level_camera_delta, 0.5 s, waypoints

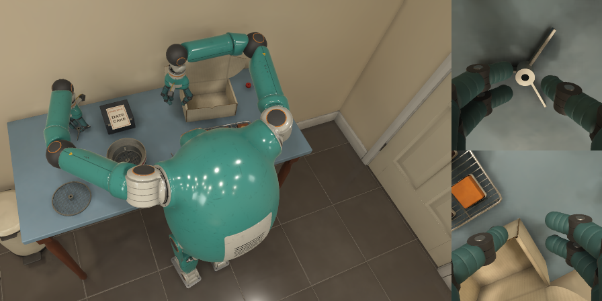R -76 1075 904, -1 100 0, -98 -1 18, 32, tips 0 -25 146, 12 24 147, -12 24 147. L -493 1272 892, -1 100 0, 88 0 -47, 24, tips 0 21 145, 12 -20 146, -12 -20 146. Base. Camera 2129, 9 84 54, 99 -11 0

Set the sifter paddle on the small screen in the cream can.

R499500499500500500499t500500500i500500500m500500500 L501513501499498500481t500491500i500511500m500511500 B500500500
